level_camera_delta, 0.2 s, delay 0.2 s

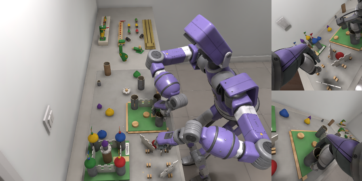R 121 1044 864, 1 100 0, -69 0 73, 56, tips 15 11 125, 24 82 125, 6 82 125, -10 40 65. L 122 957 602, 0 100 0, 94 0 -35, 14, tips 15 -32 125, 24 -61 126, 6 -61 125, -10 -40 66. Base. Camera 1976, -1 69 72, 100 2 0

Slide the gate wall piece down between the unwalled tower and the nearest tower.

R500492500500500500499t500501500i500500500m500500500r500500500 L503509524500500500499t500501500i500500500m500500500r500500500 B500500500
